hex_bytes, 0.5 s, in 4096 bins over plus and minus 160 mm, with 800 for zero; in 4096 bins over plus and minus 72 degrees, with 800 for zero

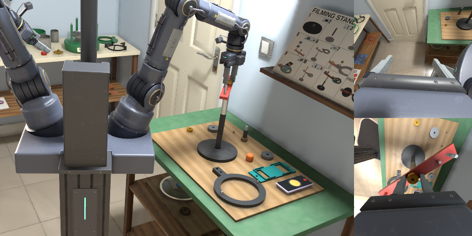R 274 582 1586, 0 100 0, 69 0 72, 39. L -503 523 1653, 54 64 55, 57 20 -80, 110. Base. Camera 1717, 4 44 90, 99 -10 0

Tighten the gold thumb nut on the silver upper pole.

8037FF7FD8028007F8FFF800800800800800800000800800800
